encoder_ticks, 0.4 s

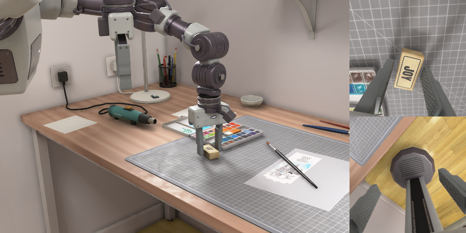R joints 123 9 -93 136 -67 24 -139, 309 -17 295, 0 0 -100, 0 -100 0, 104. L joints 81 23 -108 76 -68 -3 67, 546 171 16, -1 0 -100, -97 -24 1, 46. Torso joints 717. Camera 258 -948 511, 16 93 -32, 98 -18 -3
3451,2148,991,3596,1289,2320,470,104,2972,2313,825,2915,1277,2015,2813,46,717

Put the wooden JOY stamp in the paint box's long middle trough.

3451,2148,991,3596,1289,2320,470,104,2971,2314,824,2921,1279,2007,2816,28,717
